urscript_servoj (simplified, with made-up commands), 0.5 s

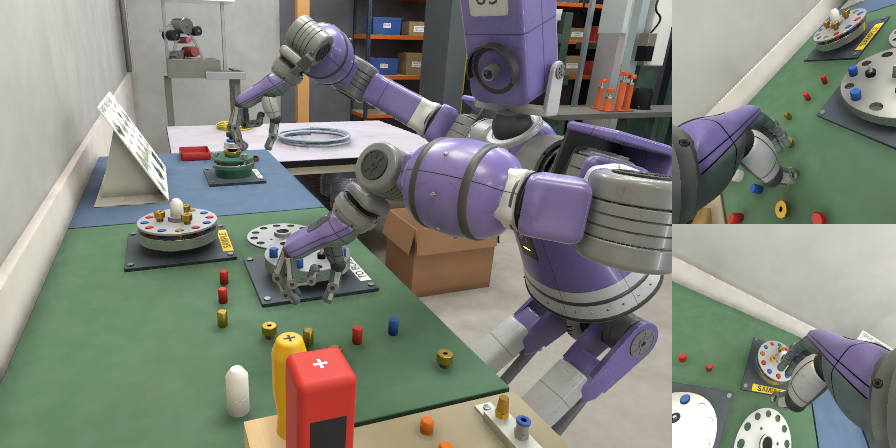R joints 154 47 -93 102 -100 92 -111, 557 -198 241, 0 0 -100, 96 -29 0, 33, tips 15 23 124, 23 71 125, 7 71 125, -10 40 66. L joints 137 56 -99 118 72 -62 47, 531 144 78, 0 0 -100, -93 36 0, 33, tips 15 -23 124, 24 -71 126, 6 -70 126, -10 -40 66. Torso joints 328. Base. Camera 702 799 436, -28 -90 -34, -96 29 2
right: servoj([2.6948, 0.8259, -1.6278, 1.7888, -1.7471, 1.6131, -1.9337])
right: rq_move(168)
right: set_thumb([0.015, 0.023, 0.124])
right: set_index([0.023, 0.071, 0.125])
right: set_middle([0.007, 0.071, 0.125])
right: set_ring([-0.010, 0.040, 0.066])
left: servoj([2.3908, 0.9788, -1.7267, 2.0657, 1.2520, -1.0746, 0.8283])
left: rq_move(168)
left: set_thumb([0.015, -0.023, 0.124])
left: set_index([0.024, -0.071, 0.126])
left: set_middle([0.006, -0.070, 0.126])
left: set_ring([-0.010, -0.040, 0.066])
set_torso([0.328])
set_base([0.000, 0.000, 0.0000])

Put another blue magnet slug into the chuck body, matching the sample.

right: servoj([2.6895, 0.8272, -1.6305, 1.7917, -1.7506, 1.6093, -1.9316])
right: rq_move(167)
left: servoj([2.2754, 1.0853, -1.6862, 1.6919, 1.6846, -0.9158, -0.0994])
left: rq_move(167)
left: set_thumb([0.015, -0.023, 0.125])
left: set_ring([-0.010, -0.041, 0.065])
set_torso([0.331])
set_base([0.000, 0.000, 0.0001])
